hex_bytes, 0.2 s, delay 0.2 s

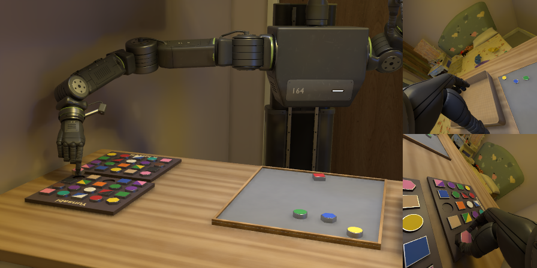R -302 379 1253, -1 100 0, 19 0 -98, 13, tips 13 21 105, 13 57 106, 6 37 56, -8 34 50, -18 34 46. L 423 42 1145, 0 100 0, -5 0 100, 81, tips 13 10 103, 18 -89 104, 3 -90 105, -11 -90 102, -24 -88 86. Base. Camera 415, 0 23 97, 100 -1 0

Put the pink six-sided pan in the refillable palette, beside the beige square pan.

80A80184880180085DFFF800800800800800800800800800800800800800800800800800800800800800000800800800800800800800800800800800800800800800800800800
